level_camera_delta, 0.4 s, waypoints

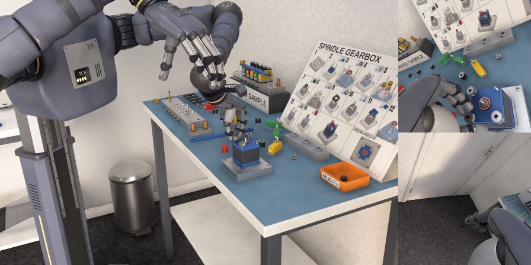R -25 192 729, 0 100 0, 87 0 -49, 96, tips 15 -12 123, 21 106 124, 4 106 125, -13 107 122, -28 104 102. L 76 466 1100, 0 100 0, -64 0 -77, 17, tips 15 -30 124, 23 -63 126, 7 -62 125, -10 -40 66, -21 -39 59. Base. Camera 575, -2 38 92, 100 5 0

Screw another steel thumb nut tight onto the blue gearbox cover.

R500500500 L500500500500518500483t500496500i500507500m500507500r500500500l500500500 B500500500
